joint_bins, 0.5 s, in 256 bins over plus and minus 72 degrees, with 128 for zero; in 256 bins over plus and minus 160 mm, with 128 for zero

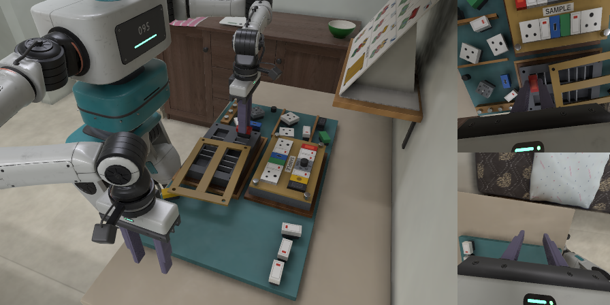R joints 75 79 -73 105 -92 93 -66, 410 -429 100, 1 0 -100, -100 -3 -1, 50. L joints 90 25 -90 105 90 -90 82, 409 64 95, 0 1 -100, 2 -100 -1, 22. Torso joints 352. Base. Camera 683 -689 658, -30 71 -64, 92 39 0

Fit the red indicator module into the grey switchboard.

128 128 128 128 128 128 128 100 127 128 127 128 126 129 128 0 128 128 128 128
